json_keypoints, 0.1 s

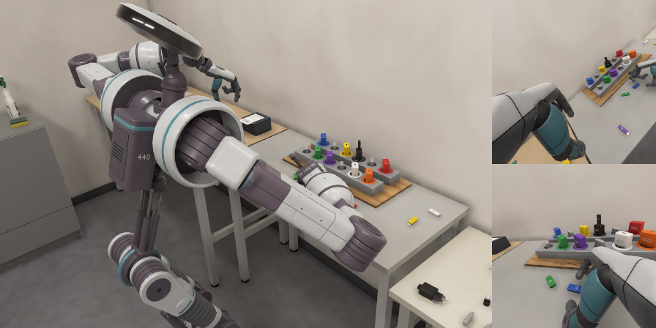R 619 14 31, 2 64 -77, 100 -3 0, 31, tips 24 22 138, 24 93 138, 8 54 93. L 533 397 325, 0 1 -100, -97 26 0, 37, tips 21 -18 153, 21 -97 154, 9 -55 93. Base. Camera -432 -1093 1008, 49 72 -50, 79 -61 -9
{"right": {"points": [616.8, -62.9, 123.1, 593.0, 14.9, 31.2, 644.5, 13.5, 31.2], "thumb": [23.9, 21.8, 137.6], "index": [23.8, 93.2, 138.5], "middle": [8.4, 54.2, 92.7]}, "left": {"points": [532.6, 396.1, 444.8, 505.6, 404.2, 324.8, 560.7, 389.4, 324.9], "thumb": [21.3, -18.5, 153.0], "index": [21.3, -97.2, 154.4], "middle": [8.5, -54.6, 92.7]}, "base": [0.0, 0.0, 0.000]}

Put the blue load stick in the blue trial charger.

{"right": {"points": [625.9, -64.9, 124.1, 607.5, 12.7, 32.2, 647.9, 11.6, 32.1], "thumb": [23.8, 30.8, 133.6], "index": [24.8, 83.2, 135.5], "middle": [8.4, 54.3, 92.3]}, "left": {"points": [532.5, 396.0, 444.2, 505.7, 404.1, 324.2, 560.4, 389.4, 324.3], "thumb": [21.3, -18.6, 153.1], "index": [21.5, -97.8, 154.9], "middle": [8.5, -54.0, 92.2]}}
